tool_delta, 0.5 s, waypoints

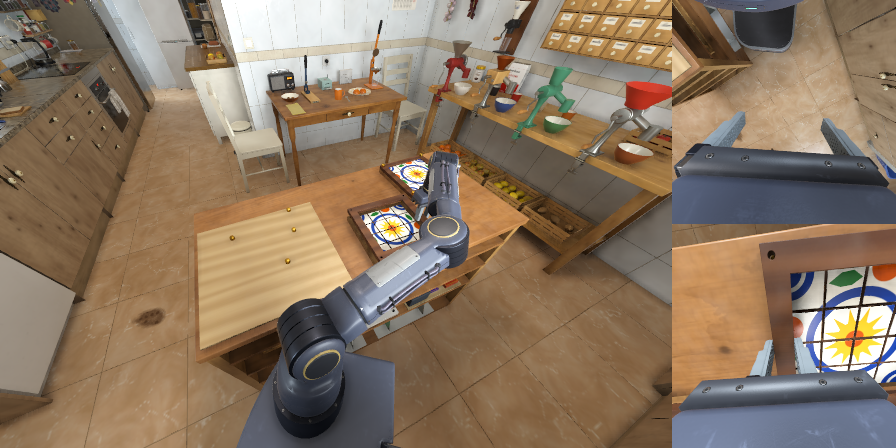R 325 598 600, -1 100 0, -93 -1 -37, 29. L -462 343 -176, 0 100 0, -20 0 -98, 110. Base. Head -79 47. Camera 666, 0 73 68, 100 0 0

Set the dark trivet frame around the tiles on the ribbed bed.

R501500504500500500489 L499500500 B500501500
